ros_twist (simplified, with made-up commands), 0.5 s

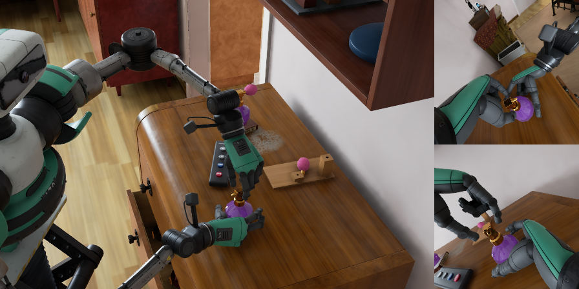R 510 202 42, 2 92 -39, 100 -1 2, 91, tips 15 -6 125, 24 100 125, 6 100 126, -10 41 64, -22 40 58. L 507 205 118, 1 0 -100, -67 75 -1, 25, tips 15 -19 125, 15 -75 125, 7 -44 74, -10 -40 65, -22 -40 58. Base. Camera 649 -733 1020, -16 76 -63, 98 21 0

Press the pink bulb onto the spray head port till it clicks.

right_twist: {linear: {x: 0.000, y: -0.103, z: 0.056}, angular: {x: 0.00, y: 0.00, z: 0.00}}
right_gripper: {position: 0.092}
right_thumb: {thumb_x: 0.000, thumb_y: 0.000, thumb_z: 0.000}
right_index: {index_x: 0.000, index_y: 0.000, index_z: 0.000}
right_middle: {middle_x: 0.000, middle_y: 0.000, middle_z: 0.000}
right_ring: {ring_x: 0.000, ring_y: -0.002, ring_z: 0.002}
right_little: {little_x: 0.001, little_y: -0.002, little_z: 0.003}
left_twist: {linear: {x: 0.001, y: 0.000, z: 0.079}, angular: {x: 0.00, y: 0.00, z: 0.00}}
left_gripper: {position: 0.025}
left_thumb: {thumb_x: 0.000, thumb_y: 0.000, thumb_z: 0.000}
left_index: {index_x: 0.000, index_y: 0.000, index_z: 0.000}
left_middle: {middle_x: 0.000, middle_y: 0.000, middle_z: 0.000}
left_ring: {ring_x: 0.000, ring_y: 0.000, ring_z: 0.000}
left_little: {little_x: 0.001, little_y: 0.002, little_z: 0.004}
cmd_vel: {linear: {x: 0.000, y: 0.000}, angular: {z: 0.000}}
